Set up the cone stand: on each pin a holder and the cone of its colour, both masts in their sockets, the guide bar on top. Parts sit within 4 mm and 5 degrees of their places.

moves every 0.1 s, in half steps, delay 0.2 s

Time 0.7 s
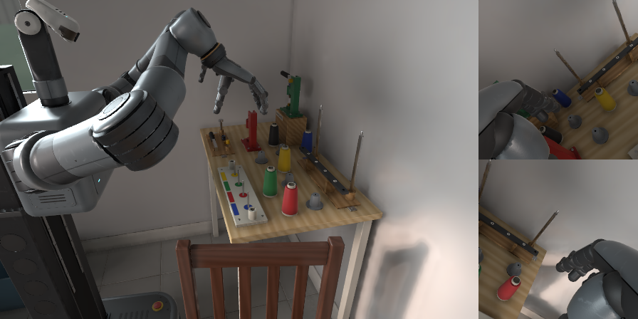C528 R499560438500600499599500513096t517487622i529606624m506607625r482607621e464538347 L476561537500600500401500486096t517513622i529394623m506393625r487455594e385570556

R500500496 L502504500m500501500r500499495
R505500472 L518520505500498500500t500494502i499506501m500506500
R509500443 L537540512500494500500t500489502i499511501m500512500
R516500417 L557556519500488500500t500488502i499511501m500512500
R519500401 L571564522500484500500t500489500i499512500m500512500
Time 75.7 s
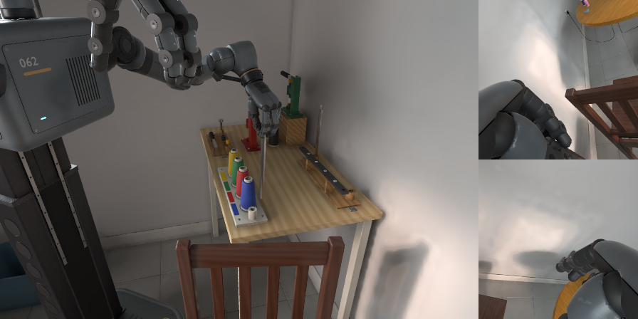C528 R474513331500600500593500464096t517487622i529606623m506607625r482607621e375495298 L513578442503600498439503579002t517463622i524447624m506441624r487458557e443557527

L488524497
L496514498
hold
hold
L500502502
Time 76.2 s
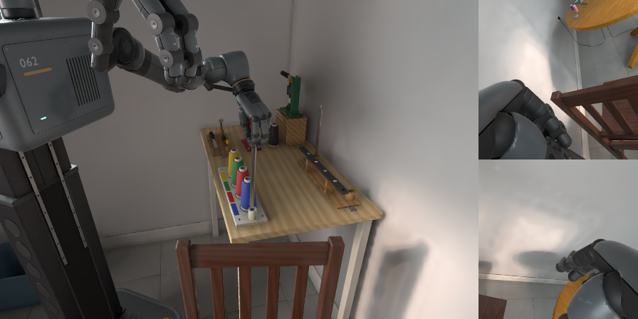C528 R474513331500600500593500464096t517487622i529606623m506607625r482607621e375495298 L508584440502600497442504582002t517463622i524447624m506441624r487458557e438559528

L500506506
L502508506
L502506506
L500504504
hold
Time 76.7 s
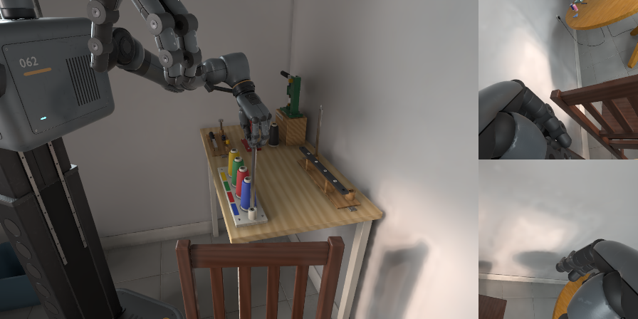C528 R474513331500600500593500464096t517487622i529606623m506607625r482607621e375495298 L509585441502600497442504582002t517463622i524447624m506441624r487458557e437559528

Lt503481493i499508497m500512494r500499499
hold
hold
L502502500
L504506498
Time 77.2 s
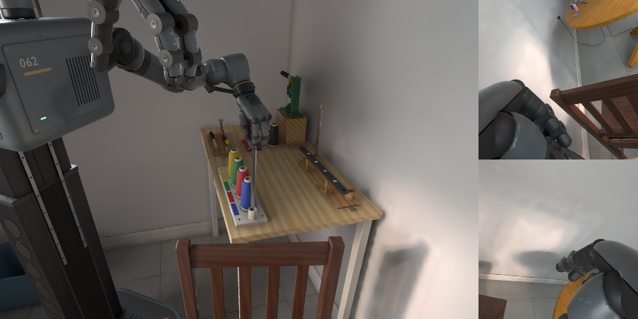C528 R474513331500600500593500464096t517487622i529606623m506607625r482607621e375495298 L509586441502600497442504582002t517463623i524446624m506441624r486457556e437559529

L502512498
L500516500
hold
L498510502
hold
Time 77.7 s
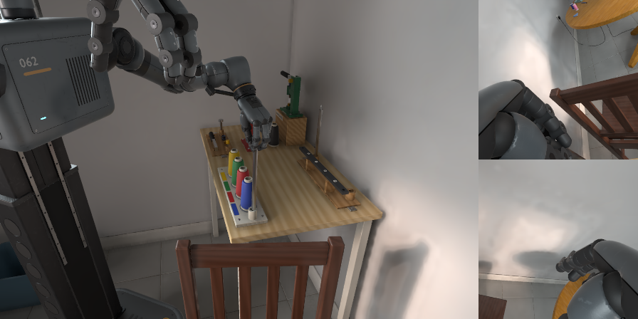C528 R474513331500600500593500464096t517487622i529606623m506607625r482607621e375495298 L509588441503600497443504582002t517463623i524447624m506441624r486457556e437560528

hold
L502504502
L500498502
L500492500
L500488500
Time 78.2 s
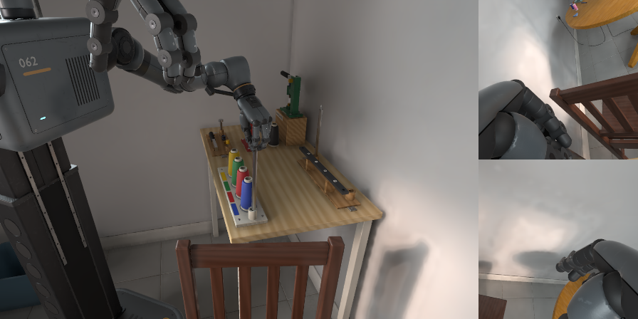C528 R474513331500600500593500464096t517487622i529606623m506607625r482607621e375495298 L509587441502600497442504582002t517463623i524447624m506441624r486457556e437560528

hold
L498496500
hold
hold
L498500500
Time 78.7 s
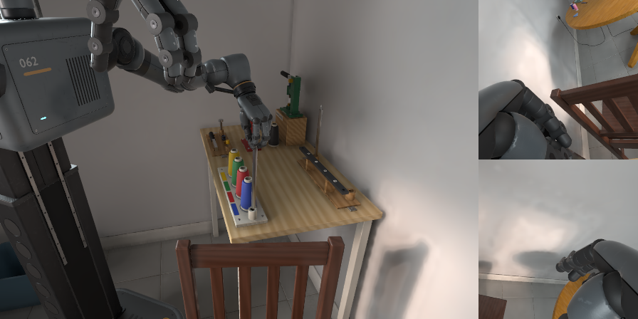C528 R474513331500600500593500464096t517487622i529606623m506607625r482607621e375495298 L509586441502600497442504582002t517463623i524447624m506441624r486457556e437559528

L496502500
L496502500
L498504500
L500510500
L500516502
